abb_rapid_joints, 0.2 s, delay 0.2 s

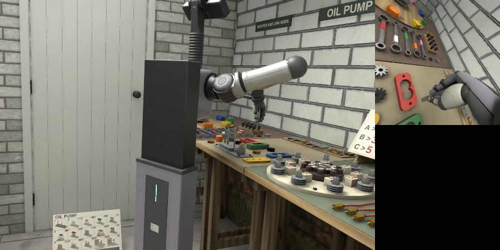R joints 145 64 33 140 -117 -55 74, 417 -146 984, 0 0 -100, 99 11 0, 1, tips 13 31 105, 18 43 105, 4 47 105, -10 39 103. Torso joints 777. Base. Camera -1103 -864 1203, 78 60 -16, 61 -79 6
MoveAbsJ [145.3,64.0,33.5,139.9,-116.9,-55.3,74.4], vmax, fine, tool0;
g_MoveTo 1.3;
Set_thumb [12.7,31.1,104.5];
Set_index [17.5,43.3,105.4];
Set_middle [3.6,46.6,105.2];
Set_ring [-10.5,39.1,102.6];
Set_torso [776.9];
Set_base [0.0,0.0,0.0];

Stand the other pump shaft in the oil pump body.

MoveAbsJ [145.7,64.4,33.4,140.4,-117.0,-55.6,74.4], vmax, fine, tool0;
g_MoveTo 0.0;
Set_thumb [13.7,38.5,102.2];
Set_index [17.3,39.1,103.8];
Set_middle [3.9,43.2,103.6];
Set_base [-61.4,7.7,0.0];
